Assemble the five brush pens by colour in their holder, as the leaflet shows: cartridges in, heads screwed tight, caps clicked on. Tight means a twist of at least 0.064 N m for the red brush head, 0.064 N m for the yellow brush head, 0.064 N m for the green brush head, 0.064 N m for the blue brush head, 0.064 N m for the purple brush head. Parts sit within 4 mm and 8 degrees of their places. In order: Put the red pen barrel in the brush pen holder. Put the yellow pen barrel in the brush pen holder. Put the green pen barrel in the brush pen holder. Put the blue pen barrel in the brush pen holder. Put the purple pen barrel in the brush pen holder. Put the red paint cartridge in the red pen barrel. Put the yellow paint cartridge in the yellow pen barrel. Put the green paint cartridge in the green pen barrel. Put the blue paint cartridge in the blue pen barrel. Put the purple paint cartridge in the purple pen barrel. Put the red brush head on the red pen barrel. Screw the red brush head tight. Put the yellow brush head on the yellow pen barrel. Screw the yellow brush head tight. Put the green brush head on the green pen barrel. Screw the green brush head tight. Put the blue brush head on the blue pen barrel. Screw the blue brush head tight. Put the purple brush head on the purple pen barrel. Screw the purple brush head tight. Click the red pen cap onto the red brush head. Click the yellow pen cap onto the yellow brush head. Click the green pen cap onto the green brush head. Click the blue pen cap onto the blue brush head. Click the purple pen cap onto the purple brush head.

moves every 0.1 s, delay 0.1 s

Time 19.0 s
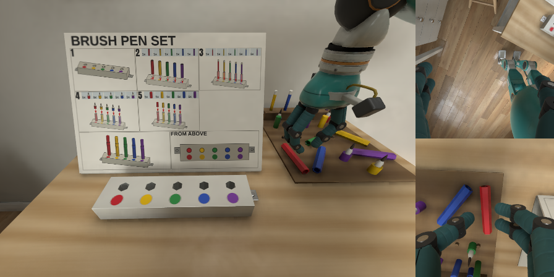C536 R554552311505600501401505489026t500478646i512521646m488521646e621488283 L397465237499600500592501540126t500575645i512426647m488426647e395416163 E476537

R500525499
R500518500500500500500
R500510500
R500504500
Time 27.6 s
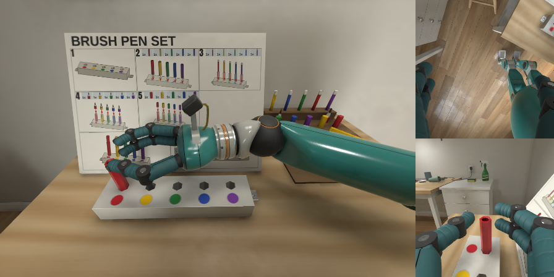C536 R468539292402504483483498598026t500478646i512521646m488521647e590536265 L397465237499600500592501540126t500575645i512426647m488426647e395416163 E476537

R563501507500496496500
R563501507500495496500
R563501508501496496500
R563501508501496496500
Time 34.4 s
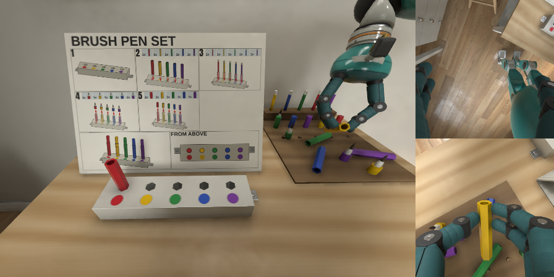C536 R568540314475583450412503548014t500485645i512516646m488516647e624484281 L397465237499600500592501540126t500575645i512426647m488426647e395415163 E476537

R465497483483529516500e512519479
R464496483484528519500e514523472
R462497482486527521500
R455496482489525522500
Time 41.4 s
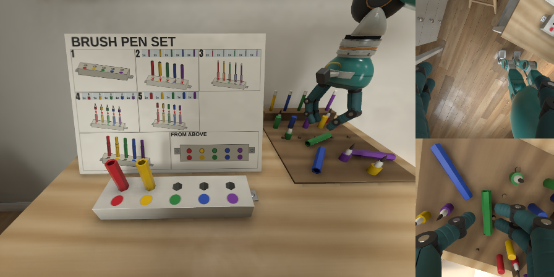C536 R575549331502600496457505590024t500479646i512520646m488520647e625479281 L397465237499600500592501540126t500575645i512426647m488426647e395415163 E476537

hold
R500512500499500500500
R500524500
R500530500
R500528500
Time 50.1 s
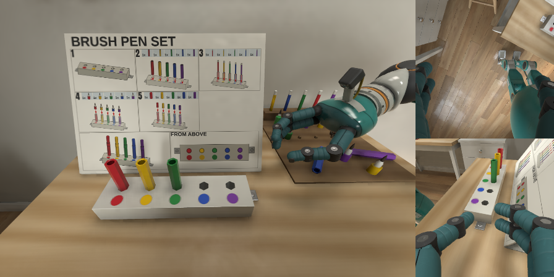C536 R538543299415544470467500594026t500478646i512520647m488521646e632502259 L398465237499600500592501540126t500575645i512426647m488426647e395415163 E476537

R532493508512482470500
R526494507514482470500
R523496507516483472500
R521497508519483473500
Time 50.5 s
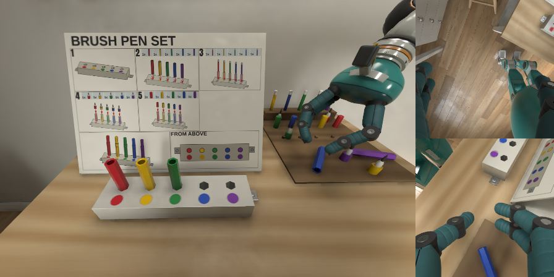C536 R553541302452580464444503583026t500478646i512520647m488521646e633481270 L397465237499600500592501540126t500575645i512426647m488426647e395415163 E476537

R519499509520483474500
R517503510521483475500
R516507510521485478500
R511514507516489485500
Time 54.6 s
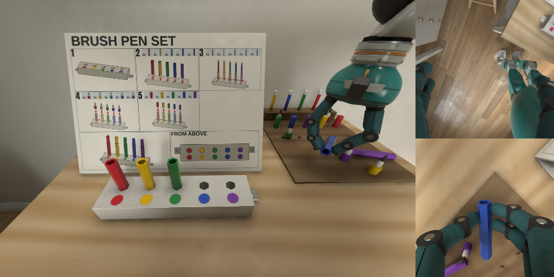C536 R562548307492599485427504568013t500485646i512516646m488515647e629476276 L397465237499600500592501540126t500575645i512426647m488426647e395415163 E476537

R483485492479517526500
R479490493481515528500
R475494495482514529500
R471498497483513531500
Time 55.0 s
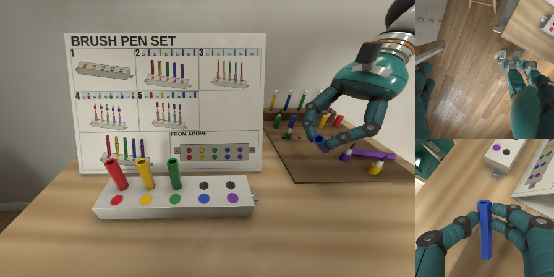C536 R552540303446576463446502584013t500485646i512516646m488515647e633478271 L397465237499600500592501540126t500575645i512426647m488426647e395416163 E476537

R466501497484513532500
R457501493487513530500
R448497488490515527500
R442493484493516522500
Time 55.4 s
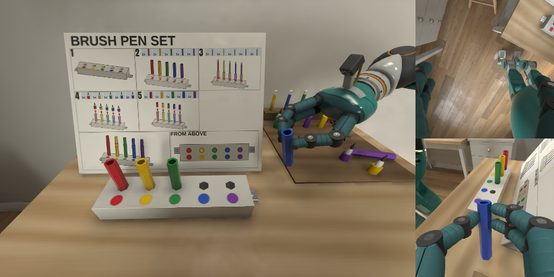C536 R538539301416540464461501592013t500485646i512516646m488515647e630499264 L397465237499600500592501540126t500575645i512426647m488426647e395415163 E476537

R440490481495516518500e486539477
R440490480497516516500e483536479
R445493481498514514500e479536478
R461502486499510510500
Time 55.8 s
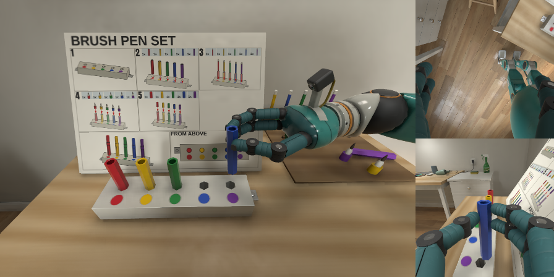C536 R512535295402510483483500599013t500485646i512516646m488515647e624517254 L397465237499600500592501540126t500575645i512426647m488426647e395415163 E476537

R479512492500506505500
R492513497
hold
hold
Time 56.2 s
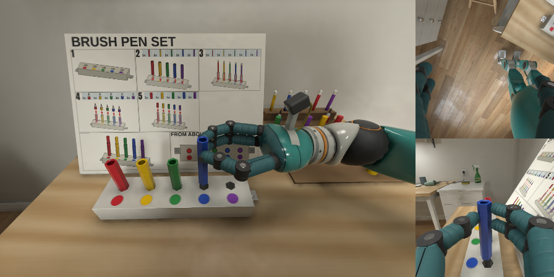C536 R501537291400500494494500600013t500485646i512516646m488515647e616528248 L397465237499600500592501540126t500575645i512426647m488426647e395415163 E476537

R500500499
hold
R500501500501498500500
R500502501502495500500
R500503501501494500500
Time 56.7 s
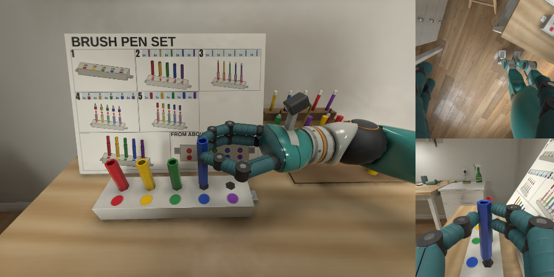C536 R501538291400501491491499600013t500485646i512516646m488515647e616528249 L397465237499600500592501540126t500575645i512426647m488426647e395415163 E476537

R500503501501495500500
R500506500501497499500
R500508500
R500509500500499500500
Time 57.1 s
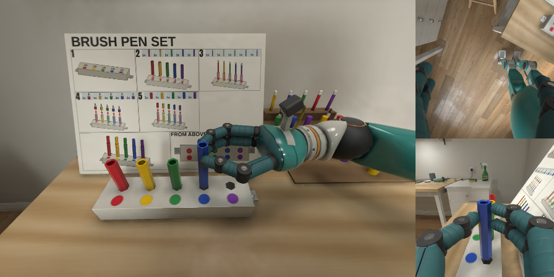C536 R501540291401502485485498599013t500485646i512516646m488515647e615528251 L397465237499600500592501540126t500575645i512426647m488426647e395415163 E476537

R500510500
R500512500
R500514500
R500514500
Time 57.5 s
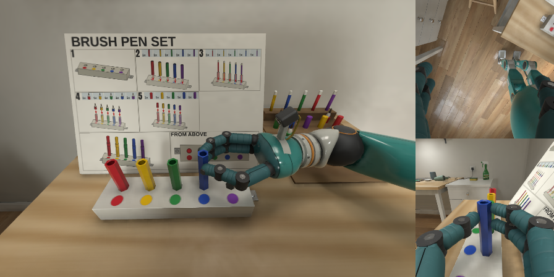C536 R501545291401501484484498599013t500485646i512516646m488515647e613530251 L397465237499600500592501540126t500575645i512426647m488426647e395415163 E476537

R500512500
R500507500
hold
hold
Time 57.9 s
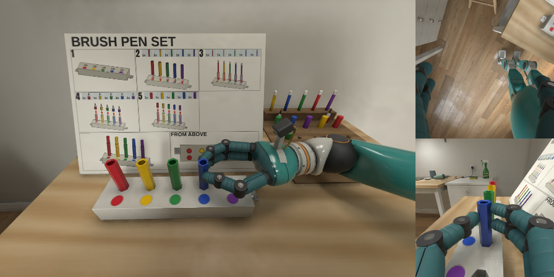C536 R501549291401501484484498599013t500485646i512516646m488515647e611531249 L397465237499600500592501540126t500575645i512426647m488426647e395415163 E476537

Rt500503499i500498500m500498500
Rt500499500i500499500m500499500
Rt500498500i500501500m500501500
Rt500497500i500503500m500503500
Rt500497500i500504500m500504500
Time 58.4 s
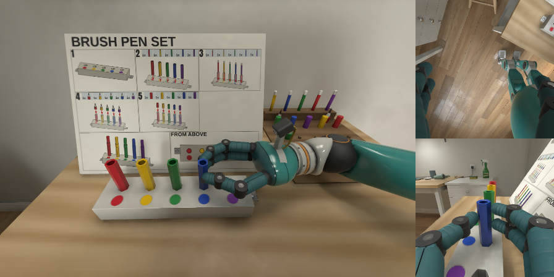C536 R501549291401501484484498599016t500483646i512516647m488516647e611531250 L397465237499600500592501540126t500575645i512426647m488426647e395415163 E476537

Rt500495500i500504500m500505500
hold
hold
hold
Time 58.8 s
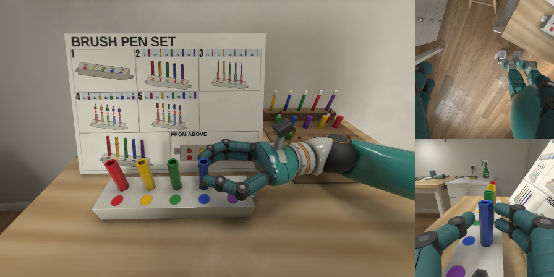C536 R501549291401501484484498599026t500478646i512521647m488521647e611531250 L397465237499600500592501540126t500575645i512426647m488426647e395415163 E476537

hold
R507499501
R519496503m500499500
R530488505500503498500
R538478508501508495500e537472488
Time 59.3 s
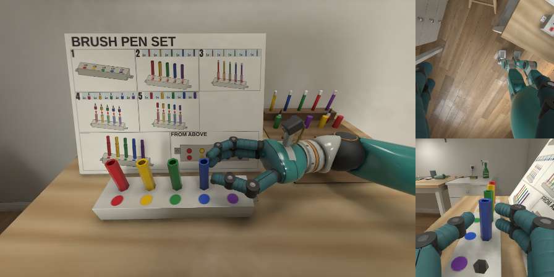C536 R504548292401501485485498599026t500478646i512521647m488521647e613530249 L397465237499600500592501540126t500575645i512426647m488426647e395415163 E476537

R541478509501515490500
R541489510499524484500
R537499511498527482500
R533501510497524483500
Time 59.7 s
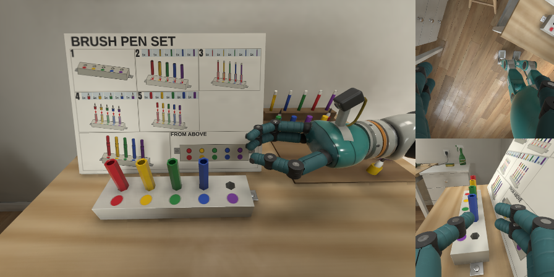C536 R521541296402517506506499600026t500478646i512521647m488521647e631514241 L397465237499600500592501540126t500575645i512426647m488426647e395415163 E476537

R530501510496521485500
R534501510495518485500
R541500511493514483500
R545500511491510482500
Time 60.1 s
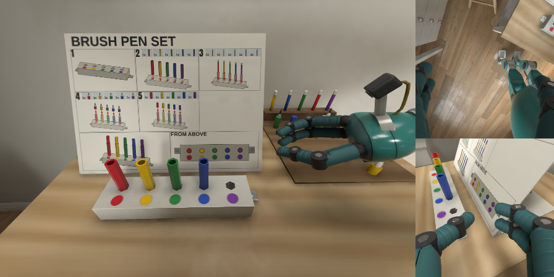C536 R538542301418544536540499592026t500478646i512521647m488521647e643485246 L397465237499600500592501540126t500575645i512426647m488426647e395415163 E476537

R541500509492503484500
R536500507493497486500
R533499505494493488500e501481490
R534498505494491488500e505495484
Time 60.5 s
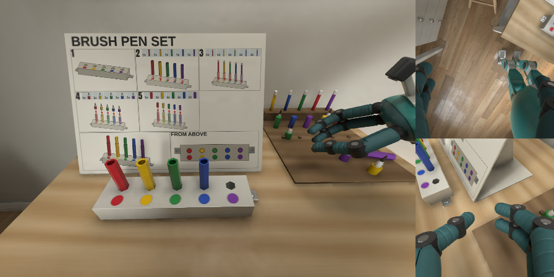C536 R554543304430564533543500590026t500478646i512521647m488521647e641457253 L397465237499600500592501540126t500575645i512426647m488426647e395415163 E476537

R540499506495486486500e506506484
R544498507495480484500e503507493
R542499507495474484500e499508506
R537499507497469485500
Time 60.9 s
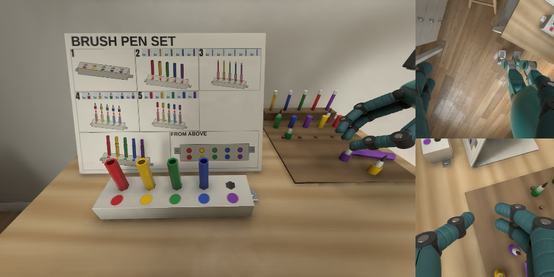C536 R573542306442581509518502598026t500478646i512521647m488521647e643457247 L398465237499600500592501540126t500575645i512426647m488426647e395415163 E476537

R530498507500466487500
R522499506501464489500
R514499505501467492500e479473536
R509499504501476495500e485481524
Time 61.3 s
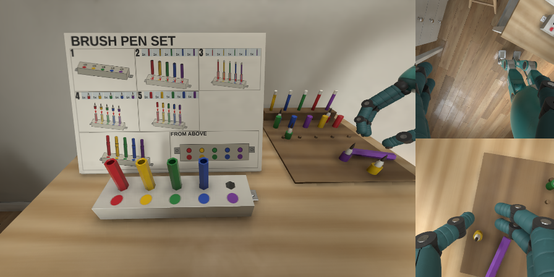C536 R585542307457589486474503597026t500478646i512521647m488521647e639455257 L397465237499600500592501540126t500575645i512426647m488426647e395415163 E476537

R507499503502482496500e496502510
R506500502502484497500e504520502
R505500502501483497500
R507501503502477497500
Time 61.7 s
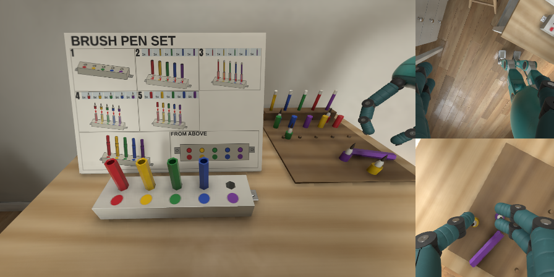C536 R589542309469592476443503582026t500478646i512521647m488521647e636454263 L398465237499600500592501540126t500575645i512426647m488426647e395415163 E476537

R509500504504469496500
R510500504505464495500
R510500504506463496500
R511500504506463497500
